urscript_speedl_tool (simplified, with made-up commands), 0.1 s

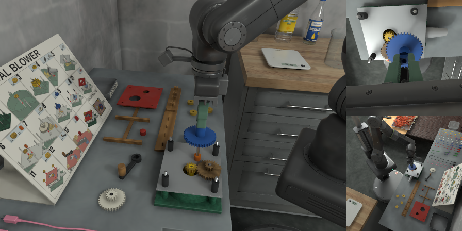R 77 340 493, 0 100 0, 8 0 100, 13. Base. Camera 514, 2 55 83, 100 -3 0

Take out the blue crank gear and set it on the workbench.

speedl(in_tool([0.016, 0.141, -0.049, 0.00, 0.00, 0.00]), a=5)
rq_move(254)
set_base([0.000, 0.000, 0.00])
